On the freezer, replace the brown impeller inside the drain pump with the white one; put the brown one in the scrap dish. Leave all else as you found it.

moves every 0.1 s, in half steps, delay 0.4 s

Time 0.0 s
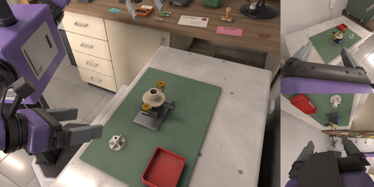C545 R464596319566554553428523566094e363618287 L502587433537548421408510463094e423571536

hold
B501500494
B504500480
R499500498 B508500461
L502500495 B511499446
R500502496 B513499439
L500500496 B513499442
B511500452
B507500467
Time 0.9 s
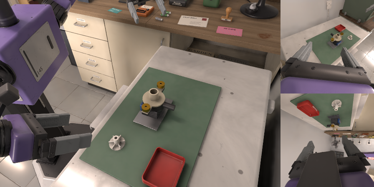C545 R459596312569554547433523571094e357618287 L505587423531548418405510470094e431571533

B503500484
R500498504 L499498506
hold
R501500502
hold
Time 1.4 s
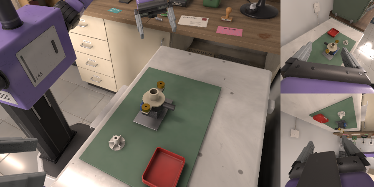C545 R444596296577554535447523581094e338618290 L509587397516549414401510487094e457571517

hold
hold
hold
R518508517502510513460 L502516492515504497460
R538518532502518525460 L502532482530508495460
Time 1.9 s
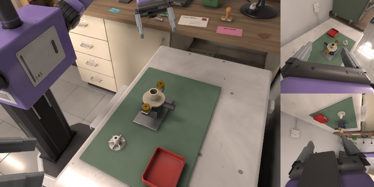C545 R444596296577554535447523581094e338618290 L509587398516548414401510487094e457571517

R558526548499524534461 L502542475542510494470
R563530552493524536500 L504544473544510495500
R566528557488524537500 L502544475544510495500
R564528558486524538500 L501544476544512495500
R566528557485524536500 L501544476544512498500
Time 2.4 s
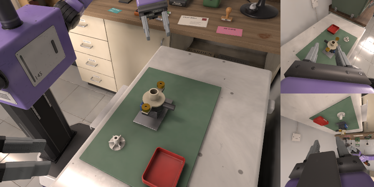C545 R448598300573561530450518585052e339615289 L509590396515557419401513491054e458569514

R565528555485524536500 L503542476544514498500
R565528555484526534500 L502540474543514500500
R563526556485526532500 L502540477543514500500
R560524554488530529500 L502540477542514501500
R551520548490532525500 L502540477542516501500
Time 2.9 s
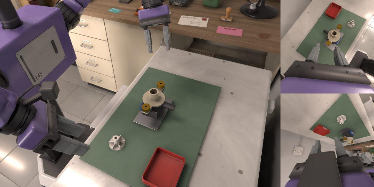C545 R463604313556582511463513592047e355591283 L509600390511581443402517506046e462558497

R533512531494524516500 L502540477542516501500
R516504513 L501538476543516503500
L499536477541516504500
L497532478539516505500
L500522486527512504500
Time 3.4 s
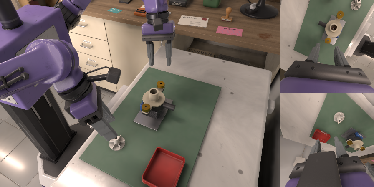C545 R476610324535594492481515597047e381568290 L510610385505596472403511523046e465553475

L501512494
hold
hold
hold
hold
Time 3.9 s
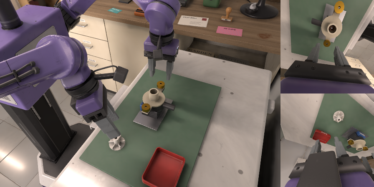C545 R477611325533594491483515597047e385565292 L510617380500600500406500535046e465556452

hold
hold
R500500500
hold
hold
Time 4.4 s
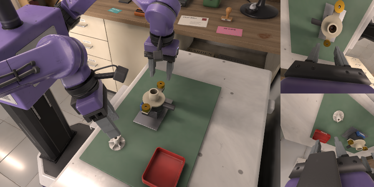C545 R477610325533594491483515597047e385565292 L510617380500600500407500535046e465556451

R500500500517544496500 L500524500500516500494
R500500500531586492500 L500548500500532500500e508512502
R500498500541616490500 L501564502500544500500
R500500500543622489500 L502558499500542500500
R500500500543624489500 L500536500500530500500
R500500500543624489500 L500516500
R500500500543622489500
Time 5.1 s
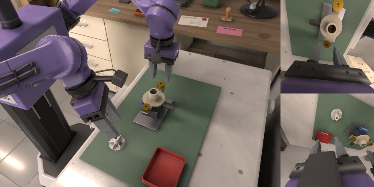C545 R477610325533594491506507600047e385566292 L510621380500600500410500543040e466557451

R498498501544622488500 L500500500499500498460
R500500500544622488500
R500500500541616490500
R500500500527580494500
R500498500512540497500 L500500500500492500500
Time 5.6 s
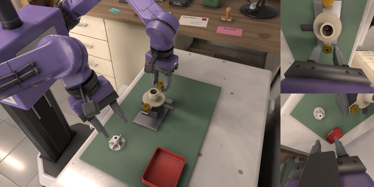C545 R477610325533594491584475549047e385568291 L510628380500600500421500561040e468560451

L500500500500454500500
L500500500500412500500
L500500500500382500500
L500500500500374500500e489488490
L500500500500372500500
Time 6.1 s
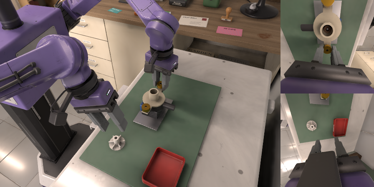C545 R477610325533594491590466473047e386569291 L510628380500600500420500560026e468560452

L500498500500372500500
R500502500 L500498500500372500500e485488488
L500498500500372500500
L500498500500372500500
L500500500500372500500e483486485
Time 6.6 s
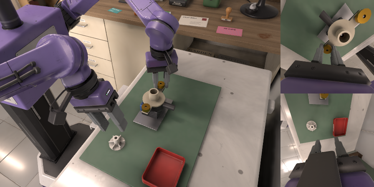C545 R477610325533594491590466473047e386569291 L510628380500600500402500482026e466558450

L500498500500372500500
L500498500500372500500
L501498502500372500500
L501498502500372500500e478488481
L501498502500372500500
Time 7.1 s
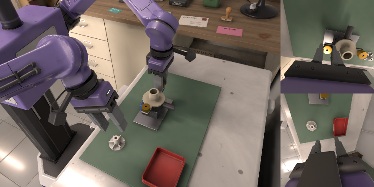C545 R477610325533594491590466473047e386569291 L510628380500600500463500407026e463555447

L501498502502372499500
L501498502502370499500e488496489
L501498502502370499500e495498496
L501498502500372500500
L501498502500372500500e500500500
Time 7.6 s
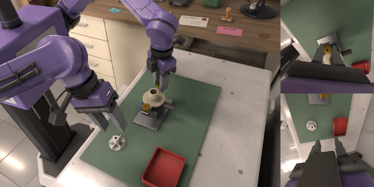C545 R477611325533594491590466473047e386569291 L510628380500600500559500419026e459553443

L501498502500372500500
L500500500500372500500
L498500501500372500500
L498498501500380500500
L498498501500416500500
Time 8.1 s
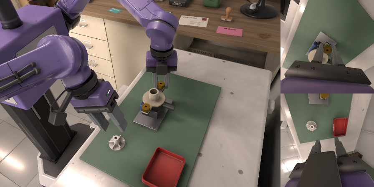C545 R477610325533594491590466473047e386569291 L510628380500600500600500507026e457552442

hold
L498500501500488500500
hold
hold
hold
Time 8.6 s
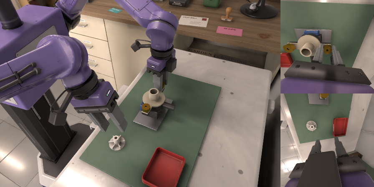C545 R478611325533594491590466473047e386569291 L510628380500600500555500584026e453551438

hold
R498498501
hold
hold
L498500501500500500510
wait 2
R499500503
L503498501500524500500
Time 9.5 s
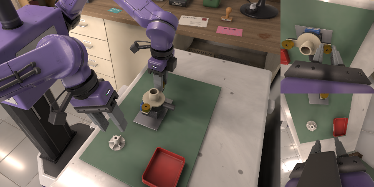C545 R477610325533594491590466473047e386569291 L510628380500600500550500587026e453551438

L502498499500568500500
R500500500 L500500500500604500500
L498500501500622500500
L500500500500626500500
L500500500500628500500e519508518
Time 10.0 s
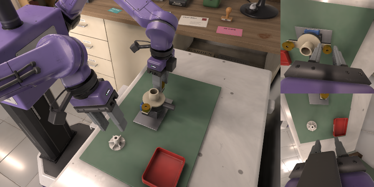C545 R477610325533594491590466473047e386569291 L510628380500600500557500582036e453551438

L500500500500628500500
L500500500500628500500
L501500502500628500500
L501500502500628500500
L500500500500628500500
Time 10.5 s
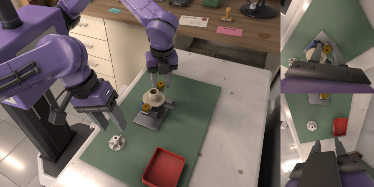C545 R477610325533594491590466473047e386569291 L510628380500600500600500501036e459553444

L500500500500628500500e512510511
L500500500499628498500
L500500500499626498500
L500500500500626500500
L500500500500628500500
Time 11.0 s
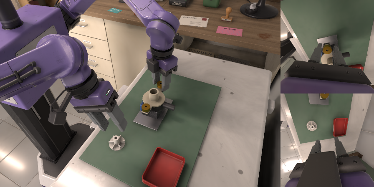C545 R477610325533594491590466473047e386569291 L510628380500600500554500416036e463556448

L500498500500628500500e509508506
L500500500500628500500
L498500501500628500500
L500500500500628500500
L500500500500628500500
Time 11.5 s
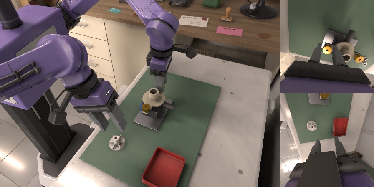C545 R477610325533594491590466473047e386569291 L510628380500600500458500409036e466558450

L500500500500626500500
L500500500500626500500e505506504
L500500500500628500500
L500500500500628500500
L500500500500628500500
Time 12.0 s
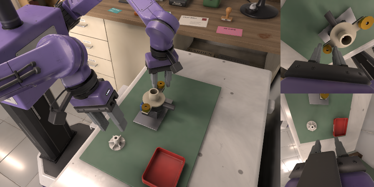C545 R477610325533594491590466473047e386569291 L510628380500600500401500487036e468560452

L500500500500628500500
L500500500500628500500
L498500501500628500500
L498500501500628500500e501502502
L500500500500604500500
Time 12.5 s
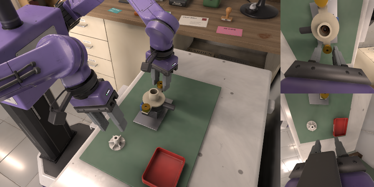C545 R477610325533594491590466473047e386569291 L510628380500600500435500576036e470562453

L500498500500560500500
hold
hold
L500500500500500500464
hold
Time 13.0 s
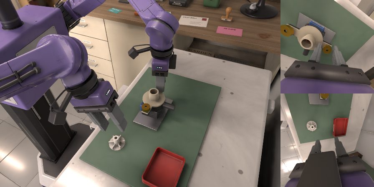C545 R477610325533594491590466473047e386569291 L510628380500600500522500598036e471564454

hold
hold
L500500500500476500500
L500500500500434500500
L500500500500398500500
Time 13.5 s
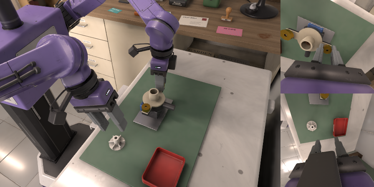C545 R477610325533594491590466473047e386569291 L510628380500600500526500596027e471564454

L500500500500380500500
L500500500500376500500
L500500500500376500500
L500500500500376500500e493488493
L500500500500374500500
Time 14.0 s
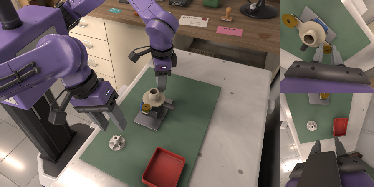C545 R477610325533594491590466473047e386569291 L510628380500600500484500599027e471563454

L500500500500374500500
L500500500500374500500
L500500500500376500500
L500500500500376500500e490490492
L500500500500374500500
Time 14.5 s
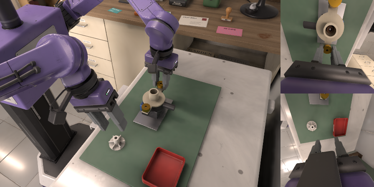C545 R477610325533594491590466473047e386569291 L510628380500600500409500542027e470561453

L500500500500374500500
L500500500500374500500
L500500500500376500500e487488492
L500500500500374500500
L500500500500374500500
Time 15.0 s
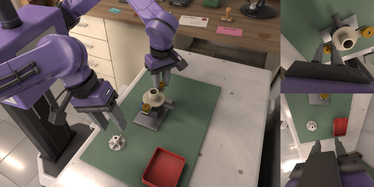C545 R477610325533594491590466473047e386569291 L510628380500600500415500447027e468560452

L500500500500374500500
L500500500500376500500e485488488
L500500500500376500500
L500500500499376498500
L500500500499374498500
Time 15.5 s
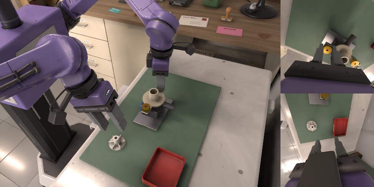C545 R477610325533594491590466473047e386569291 L510628380500600500497500400027e466557450

L500500500500374500500e480488484
L500500500500374500500
L500500500500376500500
L500500500500376500500
L500500500500376500500
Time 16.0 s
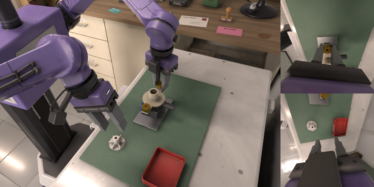C545 R477610325533594491590466473047e386569291 L510628380500600500581500442027e462555447

L500500500500374500500e476490478
L500500500500374500500
L500500500500398500500
L500500500500440500500
hold
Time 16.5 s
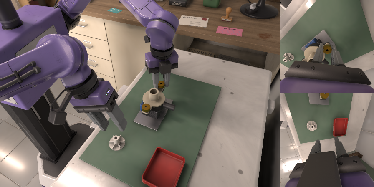C545 R477610325533594491590466473047e386569291 L510628380500600500594500535027e458553443

hold
hold
L500500500500500500510
L500500500500500500509
L501500502500508500500
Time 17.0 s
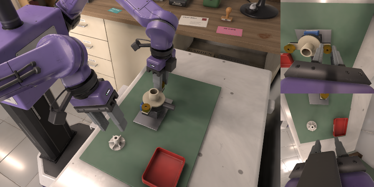C545 R477610325533594491590466473047e386569291 L510628380500600500560500580027e455551440

L501500502500546500500
L500500500500588500500
L500500500500616500500
L500498500500624500500e518508517
L500498500500626500500
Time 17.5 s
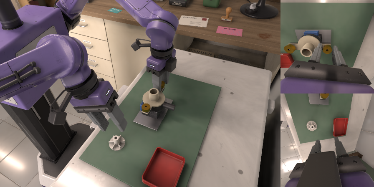C545 R477610325533594491590466473047e386569291 L510628380500600500563500578036e455551440

L498500501502628499500
L500500500500628500500
L500500500500628500500
L500500500500628500500
L500500500500628500500e513508513
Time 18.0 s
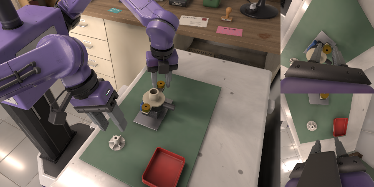C545 R477610325533594491590466473047e386569291 L510628380500600500600500499036e459553444

L498500501500628500500
L500500500500628500500
L500500500500628500500
L500500500500626500500
L500500500500626500500
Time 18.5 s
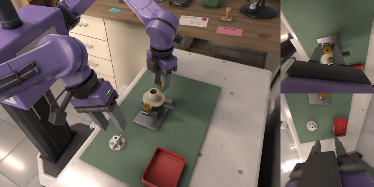C545 R477610325533594491590466473047e386569291 L510628380500600500552500415036e463556448

L498500501500628500500e507508507
L500500500500628500500
L500500500500628500500
L500500500500626500500
L500500500500628500500
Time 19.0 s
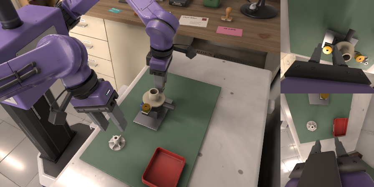C545 R477610325533594491590466473047e386569291 L510628380500600500457500410036e466558451

L500500500500628500500
L500500500500628500500e505504504
L500500500500628500500
L498500501500628500500
L498500501501628502500
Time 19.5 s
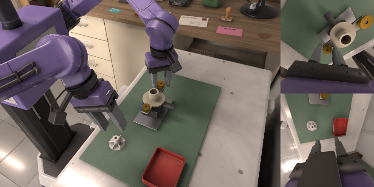C545 R477610325533594491590466473047e386569291 L510628380500600500401500488036e468561452

L500500500501626502500
L500500500500626500500
L500500500500628500500
L500500500500628500500
L501500502500620500500e502502499
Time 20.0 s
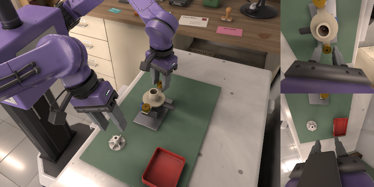C545 R477610325533594491590466473047e386569291 L510628380500600500437500578036e470562454

L500498500500582500500
L500500500500542500500
hold
L500500500500502500464
hold
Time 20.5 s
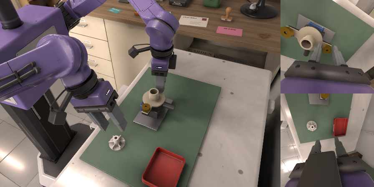C545 R477610325533594491590466473047e386569291 L510628380500600500528500596036e471564454

hold
hold
L500498500500492500500
L500498500500454500500
L500498500500412500500
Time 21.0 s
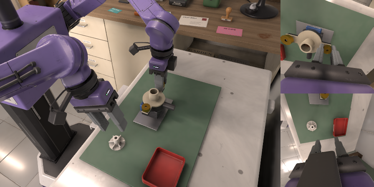C545 R477610325533594491590466473047e386569291 L510628380500600500538500592025e471564454

L500498500500384500500
L500498500500376500500
L500498500500374500500
L500498500500372500500e492488496
L500498500500372500500
L500498500500372500500
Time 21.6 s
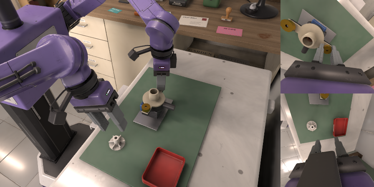C545 R477610325533594491590466473047e386569291 L510628380500600500495500600025e471564454

L500498500500374500500
L500498500500374500500
L500498500500372500500e488490493
L500498500500372500500
L500498500500372500500
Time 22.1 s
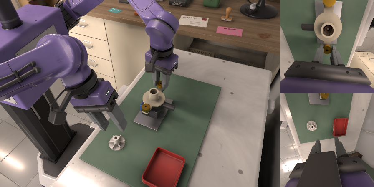C545 R477610325533594491590466473047e386569291 L510628380500600500414500550025e470562453

L500498500500372500500
L500498500500372500500
L500498500500372500500e486486490
L500498500500374500500
L500498500500374500500
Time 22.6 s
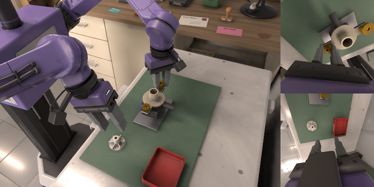C545 R477610325533594491590466473047e386569291 L510628380500600500411500455025e468560452

L500498500500374500500
L500498500500372500500
L500498500500372500500e484486487
L500498500500372500500
L500498500500372500500
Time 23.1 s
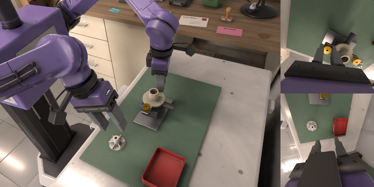C545 R477610325533594491590466473047e386569291 L510628380500600500490500401025e465557450

L500498500500374500500
L500498500500374500500
L500498500500372500500e478488481
L500498500500372500500
L500498500500372500500
